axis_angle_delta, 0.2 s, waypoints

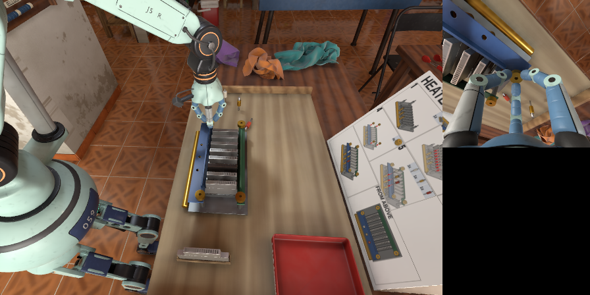R 410 246 94, 0 0 -100, -14 99 0, 19, tips 0 -17 146, 14 9 146, -16 9 146. Base. Camera 488 -250 566, -6 63 -77, 100 5 -3

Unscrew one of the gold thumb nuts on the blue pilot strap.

position: 0.0 0.0 -0.1; rotation: -0.02 0.00 1.00 27.6; gripper: 0.4; thumb: 0.0 0.8 -0.4; index: -0.8 -0.7 -0.5; middle: 1.0 -0.5 -0.4
base: 0.0 0.0 0.0
